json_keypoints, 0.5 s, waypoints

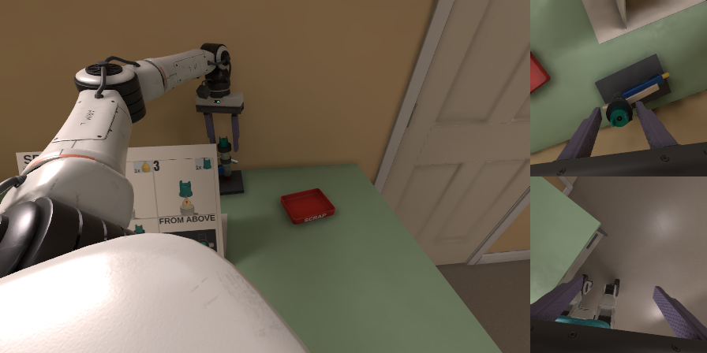R 410 -160 340, 0 0 -100, 0 -100 0, 128. L 395 691 153, 0 0 -100, -74 67 0, 63. Base. Head 55 36. Camera 120 72 517, 46 66 -59, 82 -57 0
{"right": {"points": [410.2, -160.4, 460.3, 410.4, -86.3, 340.4, 410.2, -234.3, 340.2]}, "left": {"points": [395.6, 691.0, 273.1, 364.6, 718.3, 153.1, 425.9, 662.8, 153.1]}, "base": [0.0, 0.0, 0.000], "head": [0.961, 0.629]}

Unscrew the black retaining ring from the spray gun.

{"right": {"points": [410.1, -160.6, 460.3, 410.3, -86.4, 340.4, 410.1, -234.4, 340.2]}, "left": {"points": [394.9, 691.2, 272.8, 381.1, 703.1, 152.8, 408.4, 678.5, 152.9]}, "base": [-0.2, 0.0, 0.000], "head": [0.959, 0.629]}
